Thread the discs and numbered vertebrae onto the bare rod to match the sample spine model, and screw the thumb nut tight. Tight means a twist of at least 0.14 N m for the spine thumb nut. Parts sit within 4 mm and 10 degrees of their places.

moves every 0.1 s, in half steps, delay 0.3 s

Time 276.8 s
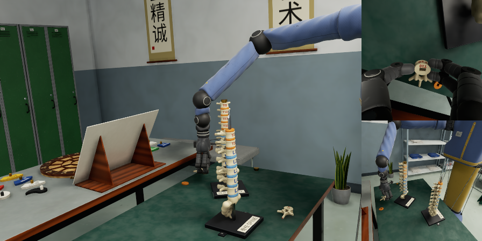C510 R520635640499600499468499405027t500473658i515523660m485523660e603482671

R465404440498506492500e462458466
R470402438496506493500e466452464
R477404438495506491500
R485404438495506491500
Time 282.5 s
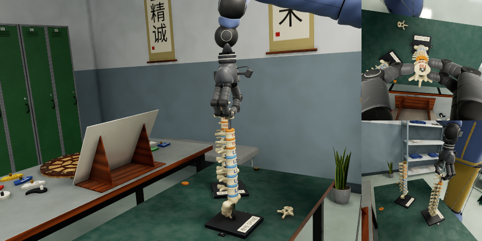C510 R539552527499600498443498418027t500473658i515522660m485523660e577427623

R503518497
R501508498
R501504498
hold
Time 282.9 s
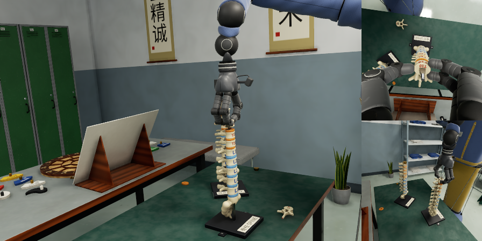C510 R539558527499600498443498418027t500473658i515522660m485523660e575431623

hold
hold
R501500498t500502500i500498499m500498499
Rt500500499i500499500m500499500
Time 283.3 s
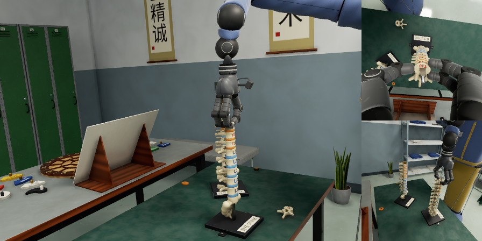C510 R539559527499600498443498418027t500473658i515522660m485523660e575432623

Rt500498500i500502500m500502500
R501496498t500497500i500503500m500503500
R501490498t500496500i500504500m500504500
R501482498t500495500i500507500m500507500
R501470498t500497500m500505500
R497460503e512474507
R476464524e518474518
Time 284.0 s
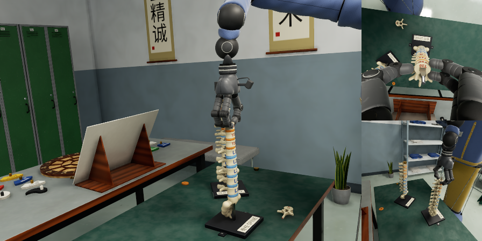C510 R539558527499600498443498418034t500469658i515526660m485526660e575431623

R456478549501502502500
R439494573501504502500t500500501
R432508584501504502500
R431518588501506502500e516514539
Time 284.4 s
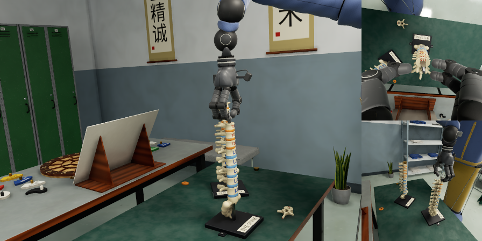C510 R536552531499600498443498418041t500467658i515531660m485530660e579426626

R435524587501506504500
R439528588501506504500
R444536589501504504500
R448544589501506504500e508536533
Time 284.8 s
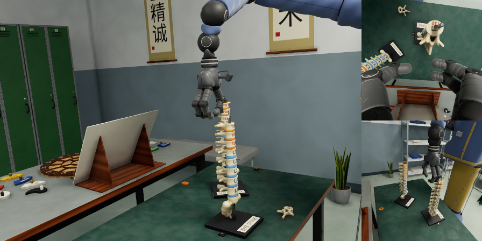C510 R522555549498600498440497420041t500467659i515531660m485530660e582429634

R457552591504506505500e507536529
R466560588504506505500e511538534
R478568586502506506500e511546536
R488574583502506506500
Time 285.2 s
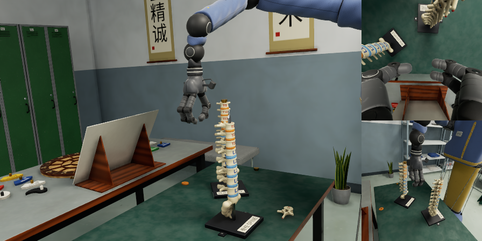C510 R509563568497600499437497422041t500467659i515531660m485530660e584436641

R497580580504506505500
R505584576504506505500
R507586571504506505500e512556532
R507588569504506505500e514556531
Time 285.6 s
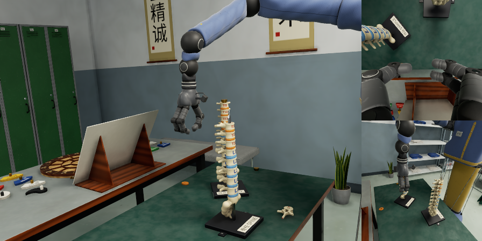C510 R505578586494600500434496425041t500467659i515531660m485530660e587445649

R503586570504506507500e513556527
R499588571504506507500e512562526
R493586571504506507500e511566522
R489586572504506505500e517590528
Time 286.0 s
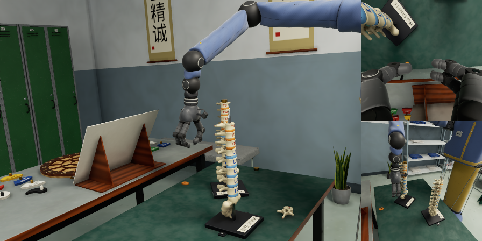C510 R505597602491600502431496428041t500467659i515531660m485530660e590456656

R482582572504506505500
R476582572504506505500
R471580568504504507500
R473572556e507582502
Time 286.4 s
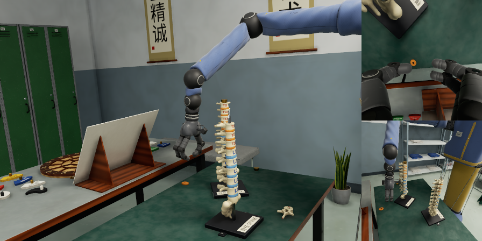C510 R503615617488599505428495431041t500467659i515531660m485530660e592472660

R478560544504502505500e506580500
R485546527501504504500e503558495
R490530514
R495516504
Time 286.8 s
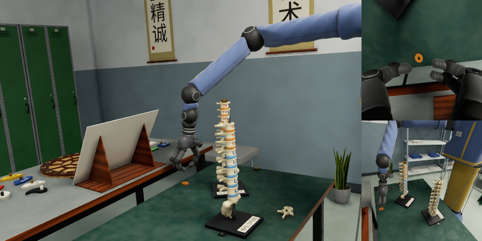C510 R497632631486599507426494433041t500467659i515531660m485530660e593486661

R498510501
hold
hold
hold
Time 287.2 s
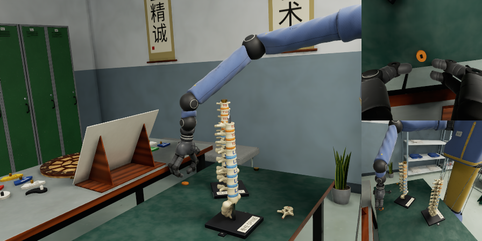C510 R495639634485599507425494434041t500467659i515531660m485530660e593491660

hold
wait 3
R501502498t500506500i500495500m500495501
R501512498
R501530498i500495500m500495500
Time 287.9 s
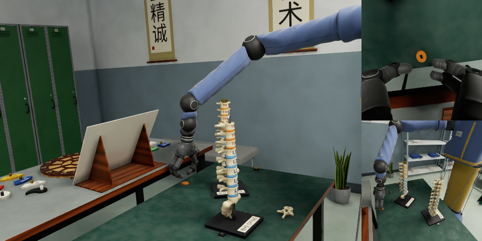C510 R495639634485599507425493434041t500467659i515531660m485530660e593491660

R501542498502500501500t500503500i500496500m500497500
R501536496t500499499i500499499m500498499
R501520496t500501500i500499500m500499500
R500508500t500500499i500498499m500498499
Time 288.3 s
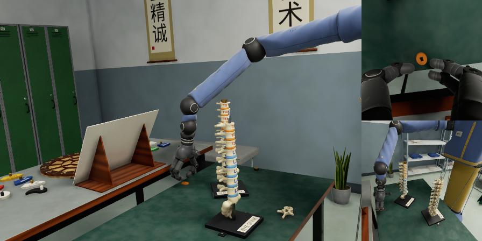C510 R495645635485599508425494434030t500473659i515525660m485525660e592495658

R502504499t500502499i500497499m500497499
R501502498t500501500i500499500m500499500
Ri500501501m500501501
hold
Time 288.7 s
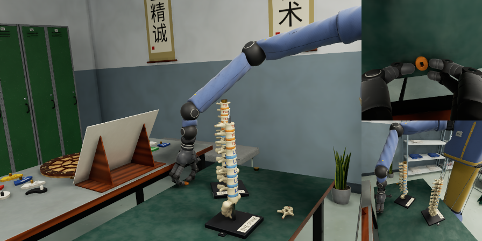C510 R495649634484598508425494434027t500474658i515523659m485523660e592498657

Rm500501500
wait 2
Rt500505500i500495500m500495500
hold
Rt500505500m500495500
Rt500499500i500501500m500495500
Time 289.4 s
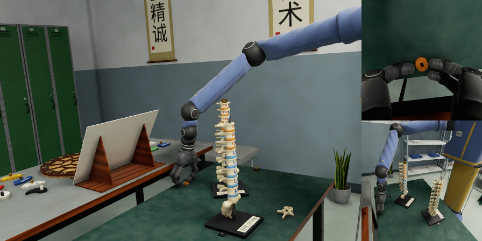C510 R495649634484598508425494434026t500475659i515523660m485523660e592498657

Rt500499499i500499500m500499500
Rt500501498i500498499
Rt500503498i500497499m500500499
hold
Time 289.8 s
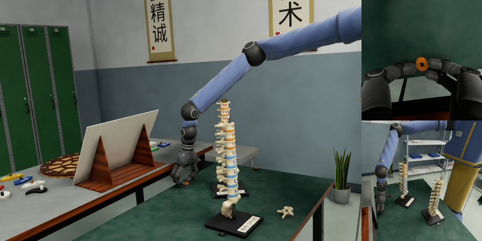C510 R495649634484598508425494434021t500476659i515522660m485517660e592498657

Ri500496499m500499499
hold
Rm500499500
hold
Rt500503499
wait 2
R502496499
R502492499
R501486498
R501478496500498500500
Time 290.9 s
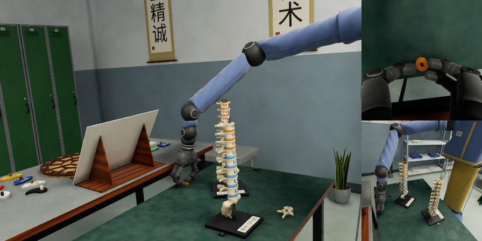C510 R495649634484598508425494434019t500477658i515521660m485517659e592498657

R501466496500496500500e496480501
R503454491499494498500e497470503
R509440476499490498500e498462507
R516428464501484496500e500456508
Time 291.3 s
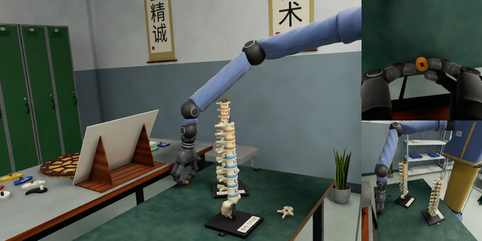C510 R495645634484598508426494433019t500477658i515521660m485517659e592495658

R521416447501480496500e497444505
R526410435500478494500e496438501
R526408429500474492500
R528410427499472490500
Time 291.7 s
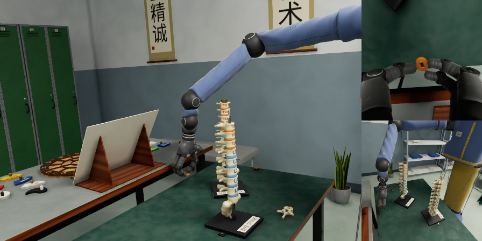C510 R498631627485599507434495425019t500477658i515521660m485517659e593484661

R527410425498472488500e484438482
R527410425498472488500e483436478
R525408425496470489500e485436477
R525408425496468489500
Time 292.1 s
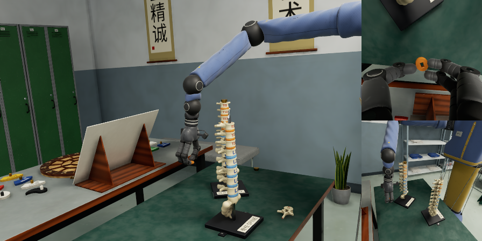C510 R504613613489599504449498414019t500477658i515521660m485517659e592470660

R524404428497468490500t500503500i500495498m500499500
R524406428496468493500
R522406428496468493500e497442482
R523404430496468495500e495438476
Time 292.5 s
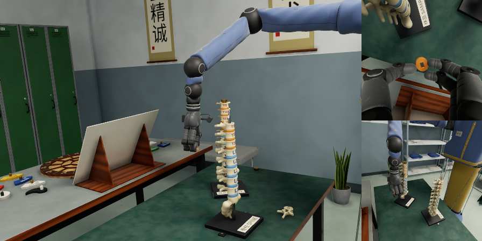C510 R509594598495600501469499405019t500477658i515521660m485516659e590456657

R522404428495468497500e500438481
R522402428496466499500
R522404428496466501500
R524406428497468503500
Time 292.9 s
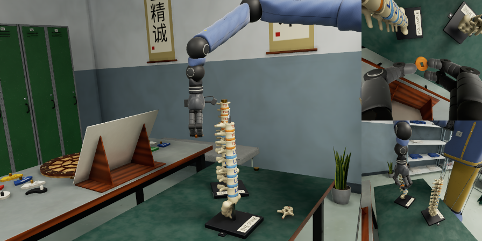C510 R514575584497600497492497400019t500477659i515521660m485516659e591443653

R525408425495470506500e510444484
R526410423495470506500
R529414418498470507500
R532422413498470507500
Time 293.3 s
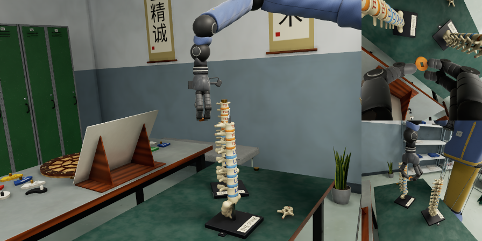C510 R519556570494600494515495401019t500477659i515521660m485516659e593430650

R536434407498472507500e499458471
R539448402498472507500
R544466397500474506500
R545484394500476506500
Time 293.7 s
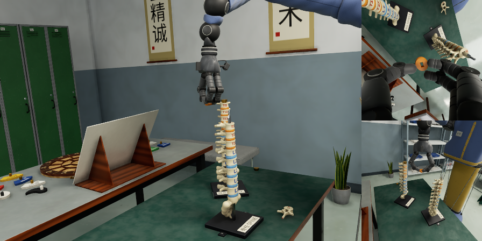C510 R526540553490599491536495407019t500477659i515521660m485516659e594419645

R541504408499480504500e473498458
R532516427499484502500e473508466
R523524453498490501500e479514479
R514524471498494501500e484518490
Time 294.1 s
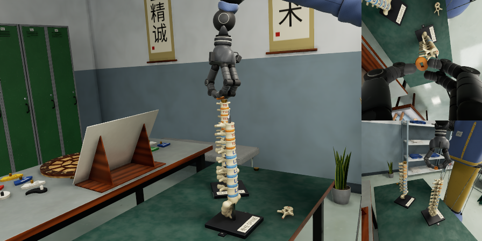C510 R534536533487599489552497414019t500477659i515521660m485516659e589415635

R508520485e489518497
R504512493e492516502
hold
hold
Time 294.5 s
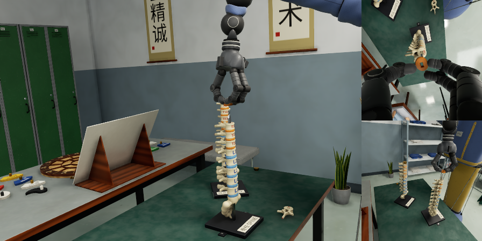C510 R538541526487598488556497417019t500477659i515521660m485516659e585417631

hold
R501504498502506501500
R501510498503512503500
R501512496
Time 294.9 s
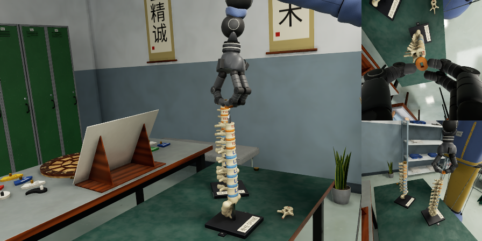C510 R538541526487598488556497417019t500477659i515521660m485516659e585418631

R499510496
R499510498
R501512498
R503514497
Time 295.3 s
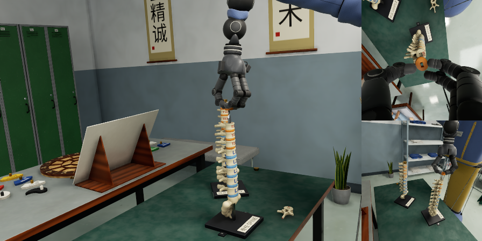C510 R538544526485598490552499414019t500477659i515521660m485516659e584419630

R503518497
R501524496
R501526496
R501526498
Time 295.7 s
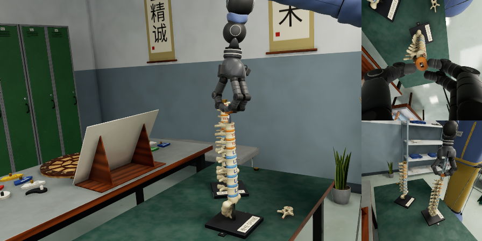C510 R538547526486598490552499414019t500477660i515521660m485516659e583421630

R503522497
R503518497e496510499
R503512497
hold
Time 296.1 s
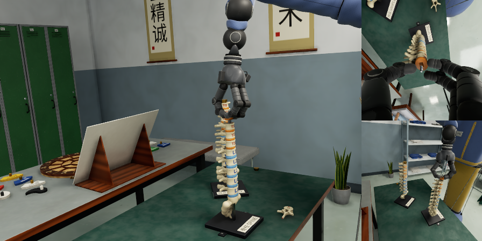C510 R538553526486598490552498414019t500477660i515521660m485516659e581425630

R501502496
hold
hold
hold
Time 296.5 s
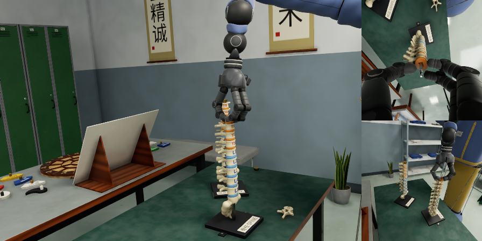C510 R538555526485598490552499414019t500477660i515520660m485516659e580426629

R503500497t500502499i500498499
R503502497t500501500i500499500
Rt500499500i500501500m500502500
R501498498t500497500i500503500m500503500
R503490497t500495500i500505500m500505500
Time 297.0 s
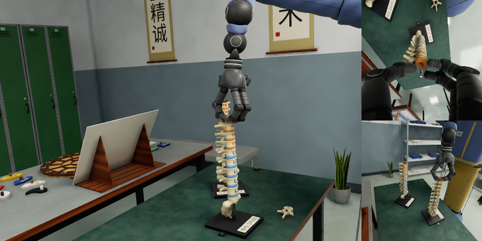C510 R538555526485598490552499414019t500477659i515520660m485516659e580426629

R503482497t500492500i500508500m500510500
R506470498i500507500m500511501
R511462503
R536466510502498499500
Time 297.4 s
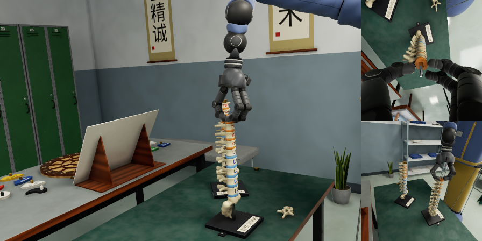C510 R538553526485598490552499414029t500472660i515525660m485521659e581425629

R566480517503494497500t500500499m500502500
R589504523503492495500e523492528
R599526524505490494500m500501500
R599548522506490494500
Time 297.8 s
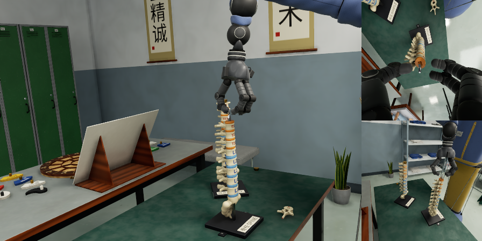C510 R545547528486599490553499415039t500468659i515530660m485529660e585421633

R592562520506490492500
R581576519506488492500e483548507
R572584518506488492500e479550498
R560594513506488492500
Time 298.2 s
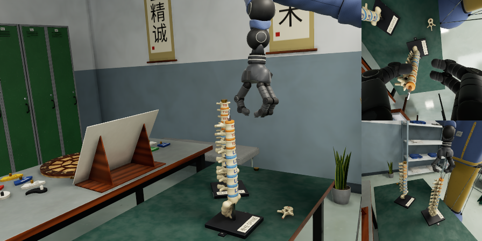C510 R565556534490599493559500419039t500468658i515530660m485530660e586424636

R549602508506488494500
R538608507505488494500
R528610504505488496500e467592489
R521610502503488497500e473590485
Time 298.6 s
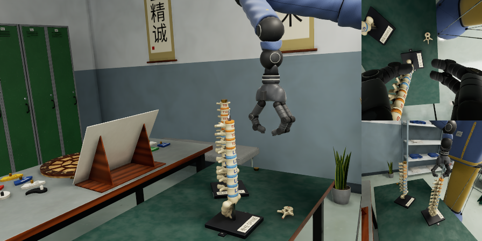C510 R578576538496600496566500425039t500468658i515530660m485530660e580437635

R519610500504488499500e476594491
R521610502502488499500e483600493
R526610503502488499500e489600497
R533610505500488500500
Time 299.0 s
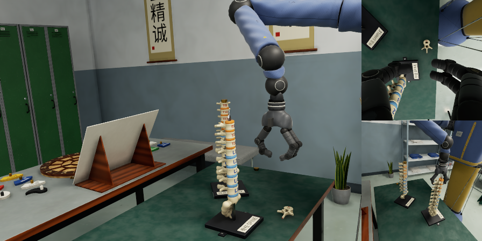C510 R583600539499600498572500431039t500468658i515530660m485530660e573456631

R535604504500490500500e500594500
R528592504502492499500e505594503
R521576502502494499500e519602519
R513558502e522584525
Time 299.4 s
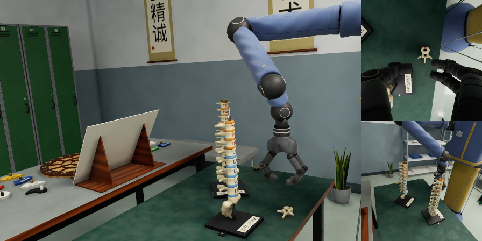C510 R589623540500600498578499437039t500468658i515530660m485530660e571477630

R506536500501498502500e515552516
R502522499e505522503
R503512497e503512503
hold
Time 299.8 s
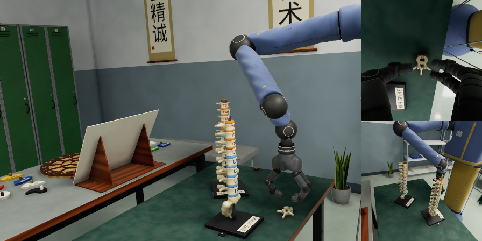C510 R592636540500600499580499440039t500468658i515530660m485530660e574493632

hold
R499498498
hold
hold
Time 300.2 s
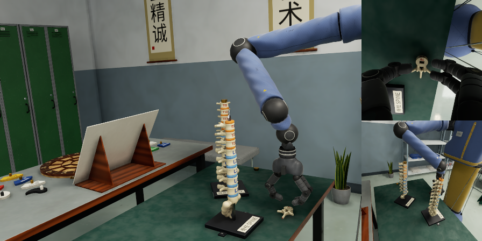C510 R592638540500600499580500440039t500468658i515530660m485530660e574495632

hold
R501514498
R501530498
R501536498e520552519
R501532498e530562529
R502526499e524548524
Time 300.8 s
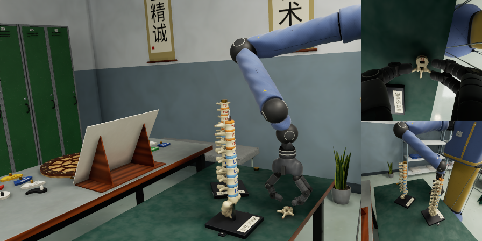C510 R592640540500600500580500440039t500468658i515530660m485530660e574498632

R502518499
R501508496
R499504496
hold
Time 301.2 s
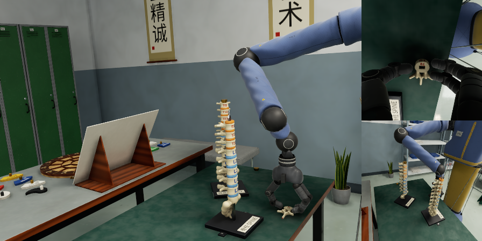C510 R592646540500600499580499440039t500468658i515530660m485530660e578507635

hold
hold
hold
hold
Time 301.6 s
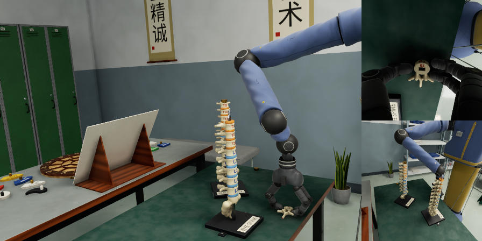C510 R592648540500600499580500440039t500468658i515530660m485530660e578508634

R502498499
hold
hold
hold
Rt500509500i500491500m500492500
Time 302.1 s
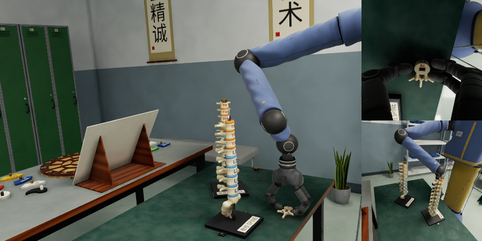C510 R592648540500600499580500440039t500468658i515530660m485530660e578508635

Rt500501500i500499499m500499500
Rt500502499i500498499m500498499
Rt500502500i500495500m500495500
Rt500508500i500495500m500495500
Rt500503501
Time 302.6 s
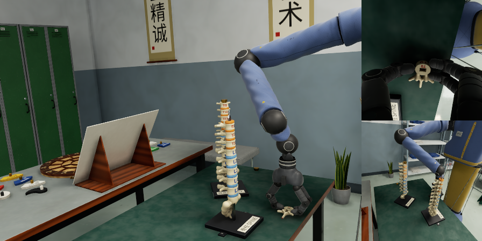C510 R592648540500600499580500440033t500472658i515527660m485527660e578508635

Rt500499500i500499500m500499500
Rt500500499i500498499m500498499
Rt500502498i500497498m500497498
Rt500504498i500496498m500496498
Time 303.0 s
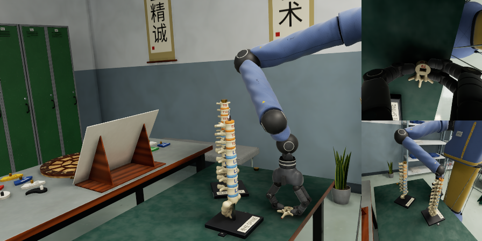C510 R592647540500600499580500440027t500474659i515523660m485524660e578508635

hold
Rt500504498i500496499m500496499
hold
hold
Rt500504499
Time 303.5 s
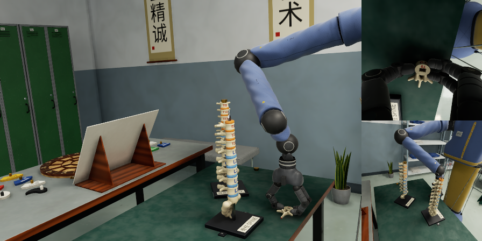C510 R592648540500600499580500440026t500474658i515522660m485523659e578508635

R499494498
R501488498
R501480498
R501470498500504500500
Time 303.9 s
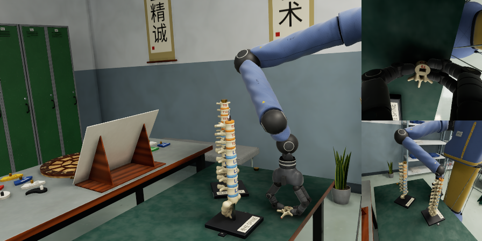C510 R592647540500600499580500440025t500475658i515522660m485523660e578507635

R499456498500508500500
R498438499500514500500
R495422497500518500500e495444512
R489406497500524500500e493428512
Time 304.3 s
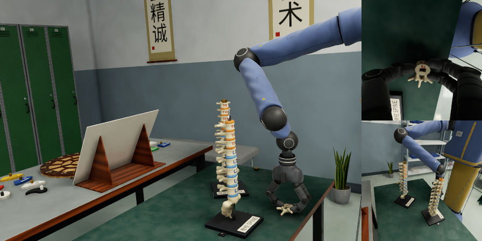C510 R592643540500600499579500438025t500475658i515522660m485523660e578504636

R482396497499528498500e496418514
R479390498499532498500
R475390499499534498500
R474392497499536498500
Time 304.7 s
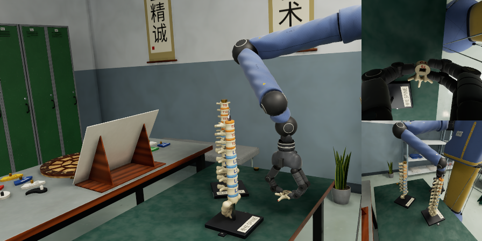C510 R590626540499600499569500427025t500475658i515522660m485523660e577490638

R472392496499536498500
R474392496501538498500e507410510
R475392493501538498500e509408508
R474392491502538499500e511416509
